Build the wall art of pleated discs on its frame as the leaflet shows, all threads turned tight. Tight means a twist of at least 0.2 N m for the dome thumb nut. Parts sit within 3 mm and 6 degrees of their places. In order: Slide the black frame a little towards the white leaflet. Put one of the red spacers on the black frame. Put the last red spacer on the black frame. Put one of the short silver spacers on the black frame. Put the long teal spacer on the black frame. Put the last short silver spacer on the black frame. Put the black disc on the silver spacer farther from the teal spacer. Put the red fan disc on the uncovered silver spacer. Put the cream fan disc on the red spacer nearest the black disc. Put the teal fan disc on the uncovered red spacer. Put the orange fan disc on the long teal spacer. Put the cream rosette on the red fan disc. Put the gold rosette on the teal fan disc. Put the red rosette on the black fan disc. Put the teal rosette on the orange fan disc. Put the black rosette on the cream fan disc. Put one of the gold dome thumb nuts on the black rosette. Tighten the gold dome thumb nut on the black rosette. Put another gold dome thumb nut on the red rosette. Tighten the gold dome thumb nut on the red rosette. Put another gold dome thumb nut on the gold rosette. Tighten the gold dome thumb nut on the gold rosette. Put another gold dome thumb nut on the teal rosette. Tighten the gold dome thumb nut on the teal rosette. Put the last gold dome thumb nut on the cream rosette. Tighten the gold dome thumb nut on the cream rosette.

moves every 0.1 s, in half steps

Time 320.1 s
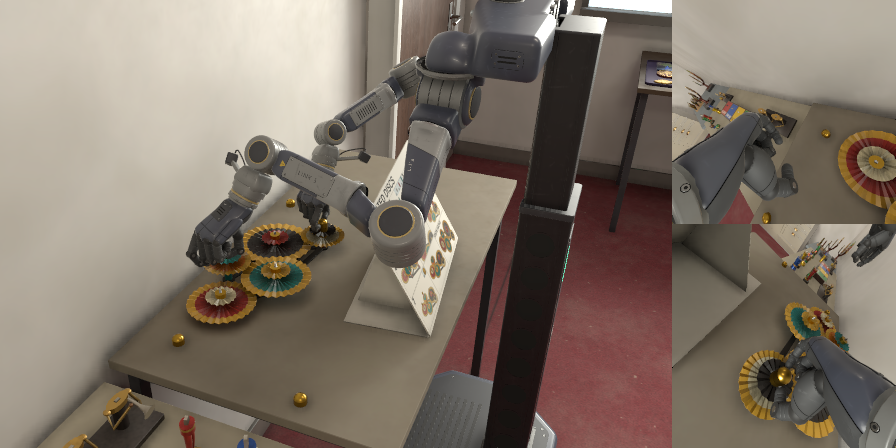C530 R490722622500600501473501404019t516523607i517570608m507544564r490542557l478541552e552649697 L442687528501600500584499555019t516477607i517429608m506457574r490460566l479461559e525650494

R505498497500412500500r500497505l500499504
R505498497498402501500m500500506r500498506l500499503
R503498498498396501500m500500506r500500504l500501504e426478420
R505498497500394500500r500501503l501500504
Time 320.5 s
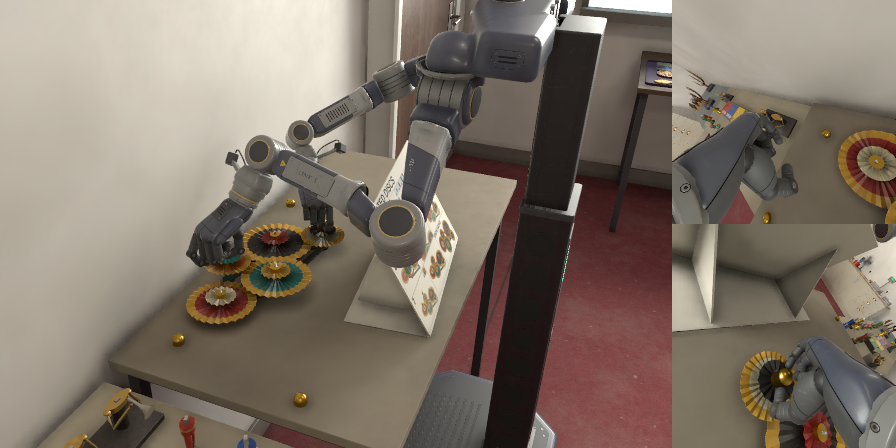C530 R491722622500600500546500411019t517523606i517571608m507544572r490541563l478540556e539647684 L442687528501600500584500555019t516477607i517429608m506457574r490460566l479461559e525650494

R503496498500416500500r500500502l501500504
R504498499500458500500m500500501
Rr500499501
Rr500499501
